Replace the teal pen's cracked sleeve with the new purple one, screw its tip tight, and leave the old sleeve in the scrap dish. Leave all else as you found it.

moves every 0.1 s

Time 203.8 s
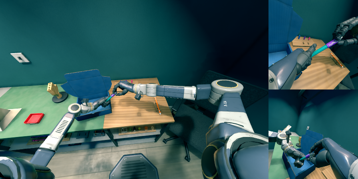C548 R472614344431573498437442553002t515538623i526559626m506552624r490543556l478542551e593571307 L461644339587548488489494401000t564404579i523454557m506457554r488458550l471458557e400619243 E495548

R499498499523476501500t501514495m501503501 Li500499500l500499500
R499498499530468501500t500510497i497488496m500504502 Li500499500r500499501
R500498499533464501500t501507498i498490497m500505502
R500499498534462502500t501509497i498487495 Li500498498m500497498r499499496l500500497
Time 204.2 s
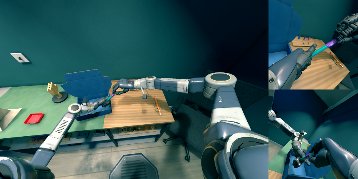C548 R471613345432573499427432503005t515537624i524560626m506553624r490543556l478542551e585566312 L461644339587548488489494401000t564404579i523454557m506457555r488458551l471458557e400619243 E495548

R500499498535462502500t500511496m500502501
R500499498535463501500t499513495m500498499
R500498498534463501500i498490496m500496498 Li500499499m500498499r500499498
R499498498534462502500m500497499e453486510
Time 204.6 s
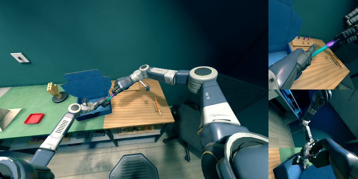C548 R471613344432573498453454425005t518536624i524557625m506556625r490543556l478542551e569563318 L461644339587548488489494401000t564404579i523454556m506456553r487458548l471459555e400619242 E495548

R499498499532466502500t496513496i498491497 Li500500501m500499501r500500501l500499501
R500498499526472501500 Li500499500
R500499498517481500500t493512495m501500499
R501499498508492500500 Li500499500r500499501
